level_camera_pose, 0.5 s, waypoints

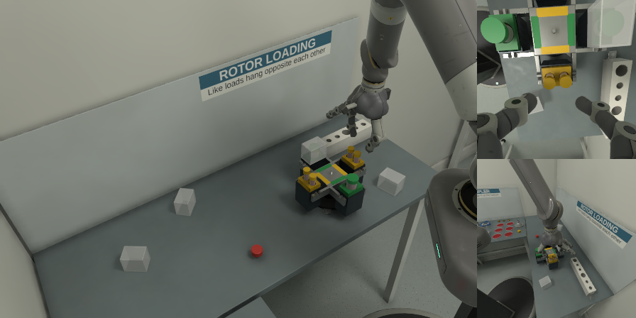R 315 784 982, -3 100 3, -41 -4 91, 54, tips 0 -40 176, 30 125 157, 0 38 178, -30 125 157. Base. Camera 980, -4 65 76, 100 6 0
R579696495497600503459496591054t500500500i500500500m500500500r500500500 B500500500

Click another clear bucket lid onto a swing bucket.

R596706492501600503542497591055t500499500
